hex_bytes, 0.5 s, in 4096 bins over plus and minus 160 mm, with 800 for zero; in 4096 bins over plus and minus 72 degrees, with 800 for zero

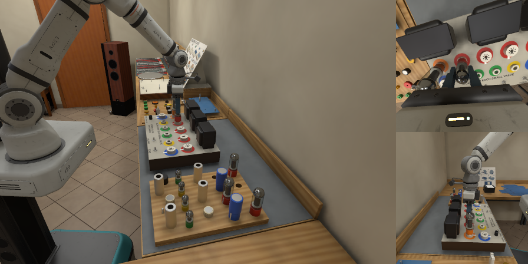R -80 396 938, 0 100 0, 9 0 -100, 29. Base. Camera 532, 1 48 88, 100 -3 0

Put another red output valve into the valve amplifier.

8008008008008008009FA800800800
